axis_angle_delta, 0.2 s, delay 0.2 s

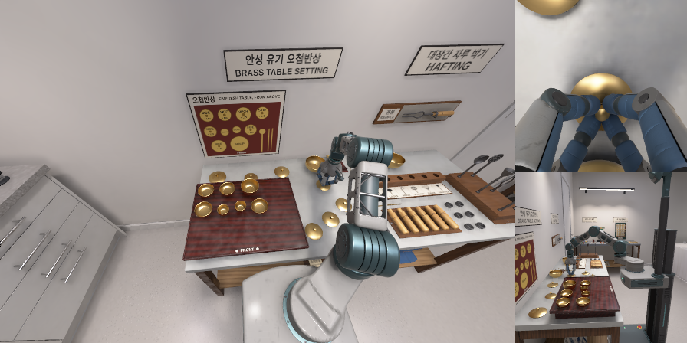R 611 -283 36, 0 0 -100, 67 74 0, 10, tips 0 -14 157, 16 0 158, 0 15 157, -13 0 157. Base. Camera 20 155 781, 69 -6 -72, -9 -100 0

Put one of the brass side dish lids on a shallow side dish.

position: -0.3 5.2 4.8; rotation: -0.12 -0.26 0.96 0.4; gripper: 0.0; thumb: 0.0 1.1 -0.6; index: -2.0 0.0 -1.0; middle: 0.0 -1.9 -1.0; ring: 1.6 0.0 -0.9
base: 0.0 0.0 0.0
